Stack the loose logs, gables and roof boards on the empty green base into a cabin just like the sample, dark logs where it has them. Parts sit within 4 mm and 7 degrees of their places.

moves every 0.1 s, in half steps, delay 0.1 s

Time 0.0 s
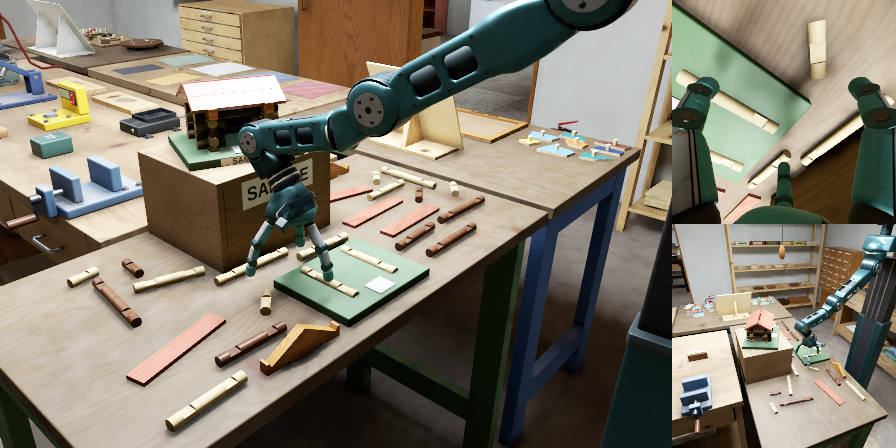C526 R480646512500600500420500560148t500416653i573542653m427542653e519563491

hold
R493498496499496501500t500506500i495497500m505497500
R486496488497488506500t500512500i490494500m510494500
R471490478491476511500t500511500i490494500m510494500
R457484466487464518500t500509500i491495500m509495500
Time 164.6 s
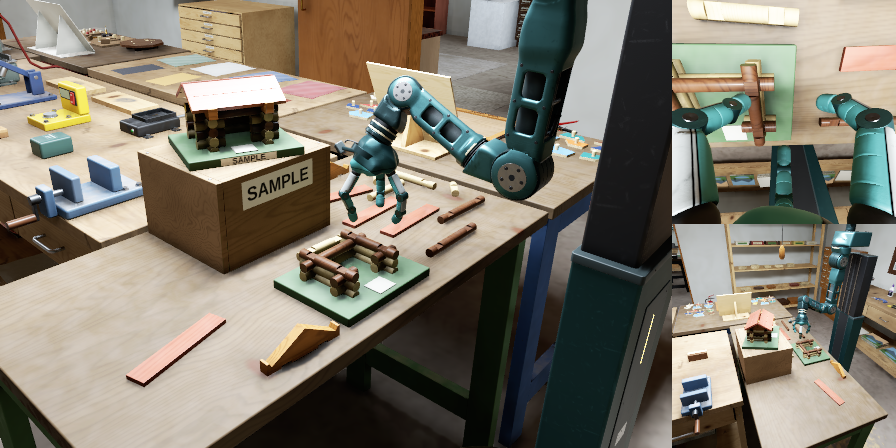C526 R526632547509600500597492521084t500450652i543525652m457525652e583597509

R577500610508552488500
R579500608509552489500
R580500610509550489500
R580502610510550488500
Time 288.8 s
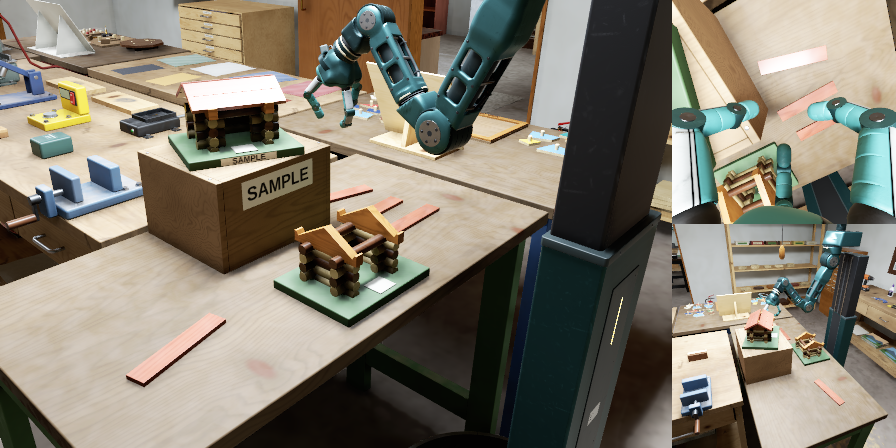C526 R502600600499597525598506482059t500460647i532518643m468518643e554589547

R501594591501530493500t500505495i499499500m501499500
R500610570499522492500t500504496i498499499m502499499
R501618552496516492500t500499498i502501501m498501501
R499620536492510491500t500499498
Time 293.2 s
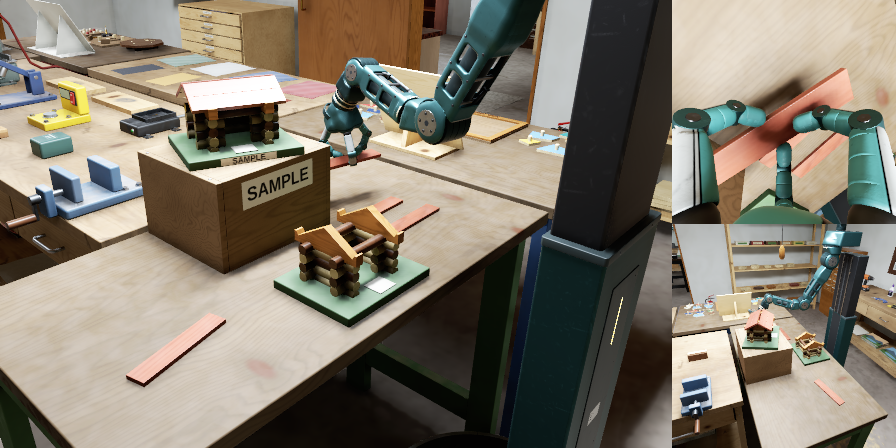C526 R512631620519597516591489461037t500470637i517510634m474515638e555587553

R565440429497484500500
R570450418497482500500
R570462402497478497500
R560472392497476497500
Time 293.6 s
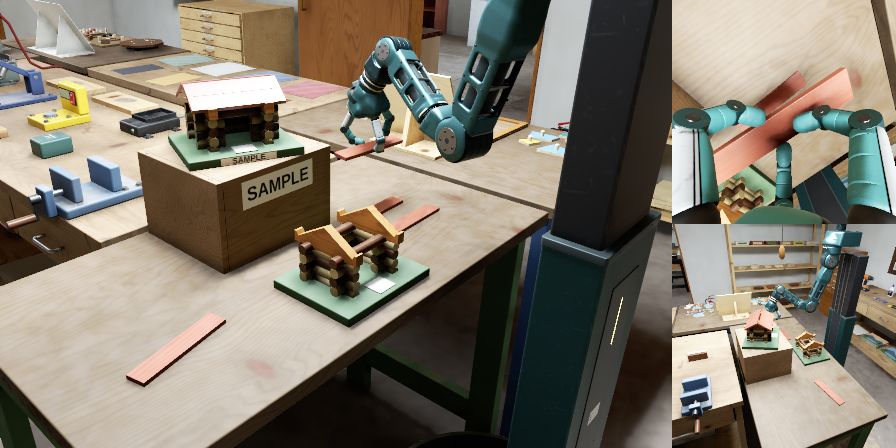C526 R528618601515597518596489475037t500470637i517510634m474515638e566594539

R542484382498472499500
R519494376498470499500
R489500377497472497500
R463502384498472499500t500506497m508494496
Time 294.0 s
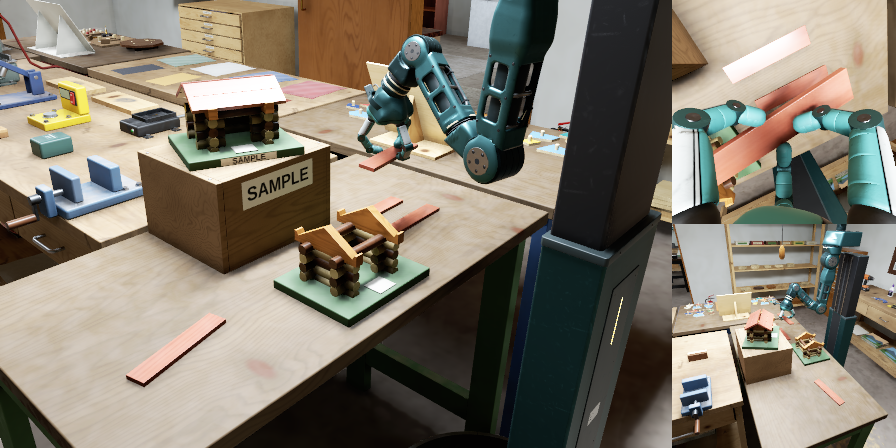C526 R533615578512597521599489493037t500470637i517510634m474515638e575597526

R444504398498474499500m508494496
R434506407498478499500m508494496
R423506411497480500500m508494496
R416508416499480502500m508494496
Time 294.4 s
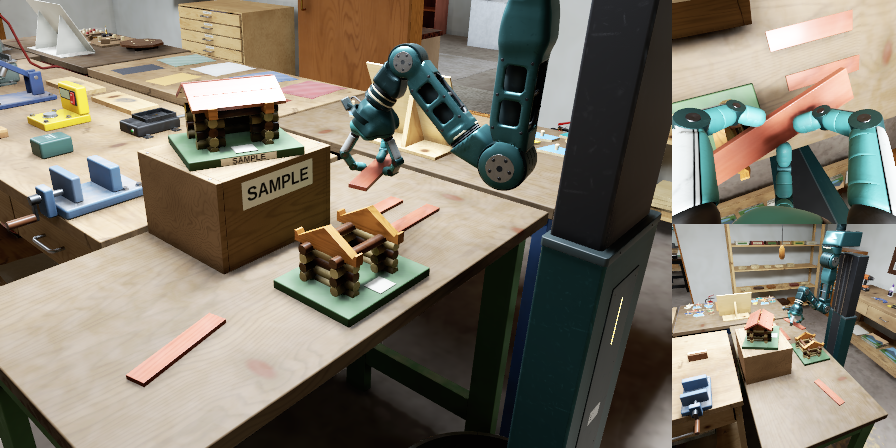C526 R519616555509597523598488513037t500470638i517510634m474515638e579597521

R420510427500482500500m508494496
R433510440500484500500m508494496
R453512459499490502500m508494496
R471512476499494502500m508494496
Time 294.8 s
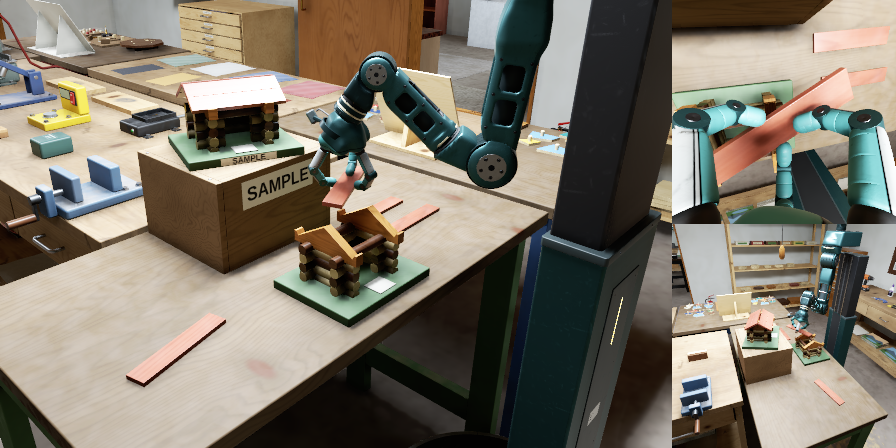C526 R506618542507597525596487523037t500470638i517510634m474515638e573597522

R486508489m508494496
Rm508493496
Rm508493496
Rm507493496
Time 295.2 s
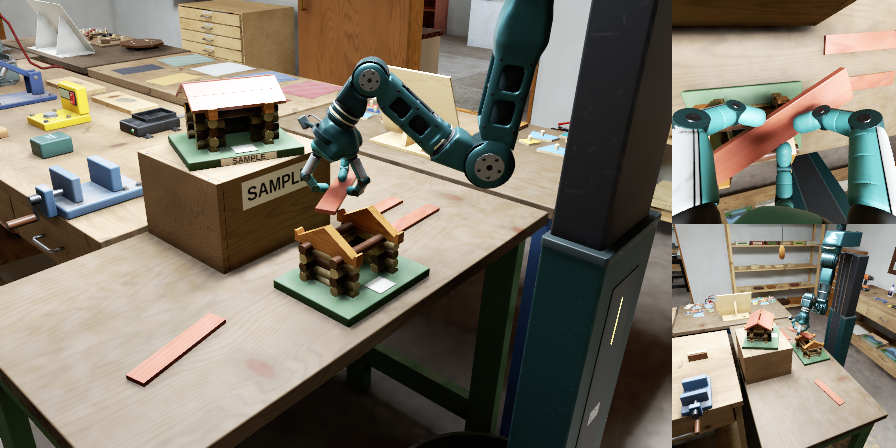C526 R503619540506597524596488525037t500470638i517510634m474515638e571597522

Rm507493496 B499500500
Rm507493496 B491500500
Rm507493496 B476500499
Rm507493496 B461500495
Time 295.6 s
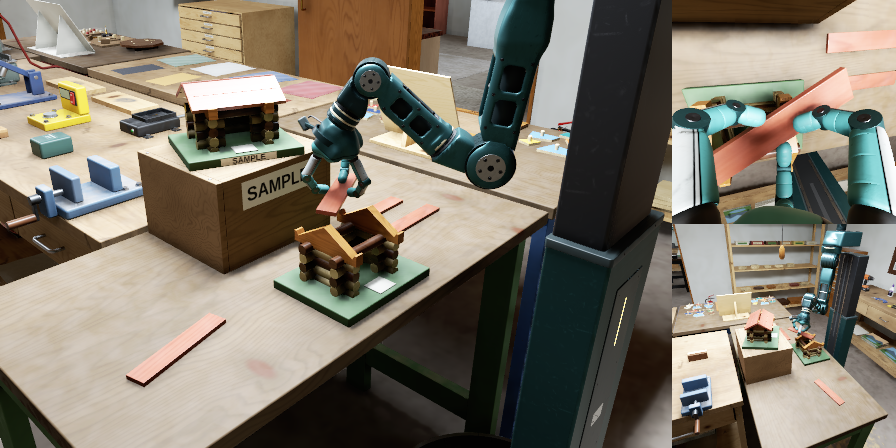C526 R504620538506597524596488526037t500470638i517510634m474515638e572597521

Rm507493496 B451501491
Rm507493496 B449501491
Rm507493496 B454502492
Rm507493496 B465502493
